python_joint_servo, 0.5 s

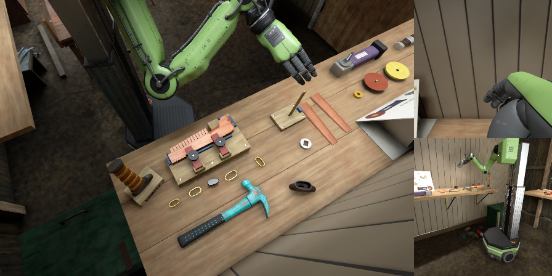R joints 14 42 124 -96 98, 534 -411 1161, 65 -1 -76, 15 -98 14, 96, tips 15 -12 123, 21 106 124, 4 106 125, -13 106 122. Torso joints 825. Base. Camera 220 -824 1623, 6 43 -90, 99 -15 -1
arm.servo_j([0.238, 0.742, 2.156, -1.670, 1.717])
arm.gripper.move(0.096)
arm.move_thumb(0.015, -0.012, 0.123)
arm.move_index(0.021, 0.106, 0.124)
arm.move_middle(0.004, 0.106, 0.125)
arm.move_ring(-0.013, 0.106, 0.122)
torso.move(0.825)
base.move(0.000, 0.000, 0.000)

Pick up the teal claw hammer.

arm.servo_j([0.238, 0.743, 2.157, -1.671, 1.718])
arm.move_thumb(0.015, -0.011, 0.123)
arm.move_middle(0.004, 0.107, 0.126)
arm.move_ring(-0.013, 0.107, 0.122)
base.move(0.000, 0.000, -0.287)
